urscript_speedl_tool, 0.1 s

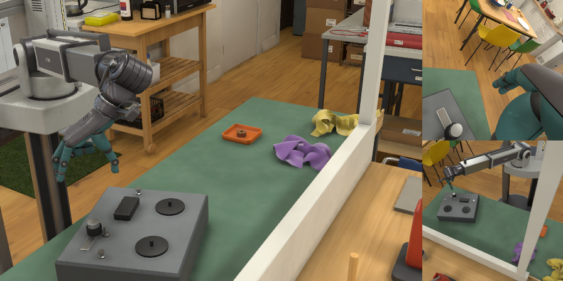R -268 531 975, 0 100 1, -95 0 -30, 93, tips 15 -10 122, 24 104 119, 6 105 123, -8 31 78, -18 32 70. Base. Camera 777, 0 43 90, 100 1 0

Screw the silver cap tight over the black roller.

halt
